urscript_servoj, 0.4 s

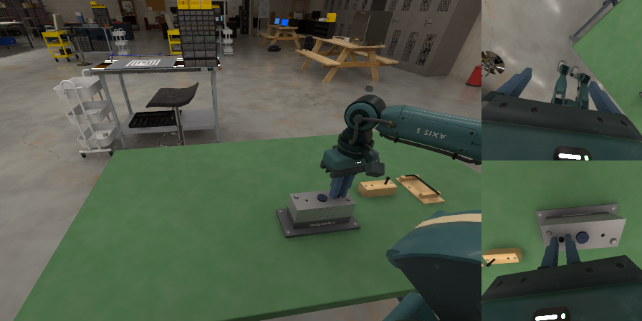R joints 79 95 -79 111 -89 88 31, 339 -470 975, 0 1 -100, 25 97 1, 15. L joints 131 58 -99 104 -62 110 -120, 385 285 1199, -1 0 -100, 20 -98 0, 110. Torso joints 409. Base. Head -31 34. Camera 105 -46 1356, 71 -43 -56, -52 -86 0
servoj([1.3705, 1.6518, -1.3869, 1.9428, -1.5522, 1.5439, 0.5425]) # right
rq_move(221) # right
servoj([2.2779, 1.0201, -1.7290, 1.8107, -1.0853, 1.9141, -2.0913]) # left
rq_move(0) # left
set_torso([0.409])
set_base([0.000, 0.000, 0.0000])
set_head([-0.5427, 0.5963])

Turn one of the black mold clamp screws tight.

servoj([1.5052, 1.6480, -1.5126, 1.9418, -1.5620, 1.5579, -0.3512]) # right
servoj([2.2762, 1.0205, -1.7277, 1.8098, -1.0861, 1.9155, -2.0917]) # left
